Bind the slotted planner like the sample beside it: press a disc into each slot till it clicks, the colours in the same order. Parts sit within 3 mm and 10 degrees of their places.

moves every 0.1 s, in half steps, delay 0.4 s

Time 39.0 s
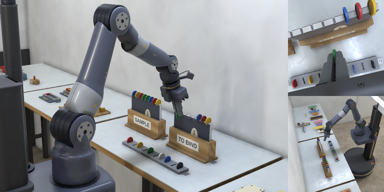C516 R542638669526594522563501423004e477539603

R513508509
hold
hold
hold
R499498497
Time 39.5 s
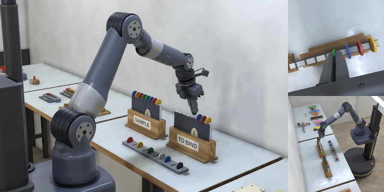C516 R554639676527594523563501423004e485545609

hold
R497498496
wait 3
R501506498
R501514498
R498516499
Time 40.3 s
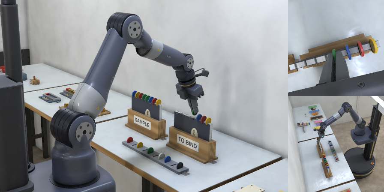C516 R553639676527593523563501423004e485545609

R498514499
R499512497
R499512497
R499514497
R499516497
R499514497
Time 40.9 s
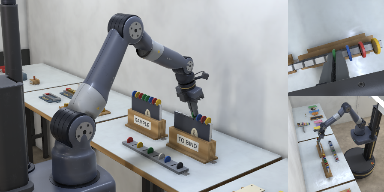C516 R554643676527593523563501423004e486546610

R499512497
R499506497
R499500497
R499494497
R499490497
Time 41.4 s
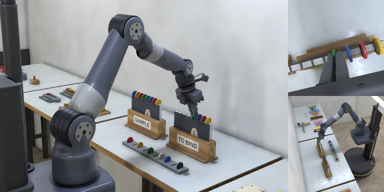C516 R554644676528593523563501423004e486547610

hold
hold
hold
R499498497
R499502497500500500512
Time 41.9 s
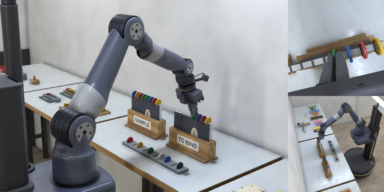C516 R554644676527594523563501423004e486547610

hold
hold
hold
hold
hold
R489484492
